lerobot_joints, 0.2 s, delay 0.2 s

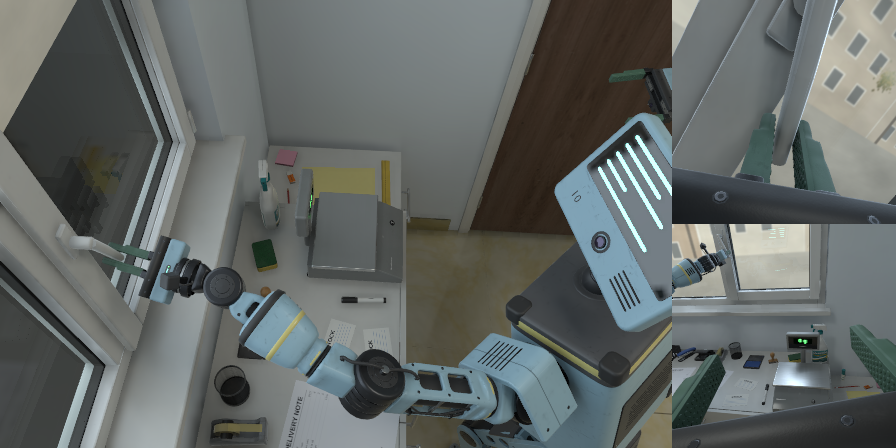R joints 59 73 34 116 -53 75 -8, 296 -345 1445, 59 81 -7, 80 -57 16, 110. L joints -27 129 48 43 -144 20 91, 660 720 1476, 81 56 16, 49 -80 34, 17. Torso joints 468. Camera 17 747 2316, 43 -36 -83, -65 -76 0
{"right_j1.pos": 59.2, "right_j2.pos": 72.7, "right_j3.pos": 33.5, "right_j4.pos": 116.4, "right_j5.pos": -52.8, "right_j6.pos": 74.8, "right_j7.pos": -7.7, "right_grip.pos": 100, "left_j1.pos": -27.2, "left_j2.pos": 129.1, "left_j3.pos": 47.5, "left_j4.pos": 43.3, "left_j5.pos": -143.6, "left_j6.pos": 20.5, "left_j7.pos": 91.2, "left_grip.pos": 15, "t1.pos": 468.0}

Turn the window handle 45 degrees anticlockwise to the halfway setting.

{"right_j1.pos": 59.3, "right_j2.pos": 72.7, "right_j3.pos": 33.5, "right_j4.pos": 116.4, "right_j5.pos": -52.7, "right_j6.pos": 74.8, "right_j7.pos": -7.7, "right_grip.pos": 100, "left_j1.pos": -32.9, "left_j2.pos": 134.1, "left_j3.pos": 56.6, "left_j4.pos": 38.2, "left_j5.pos": -149.2, "left_j6.pos": 23.2, "left_j7.pos": 106.9, "left_grip.pos": 0, "t1.pos": 468.4}
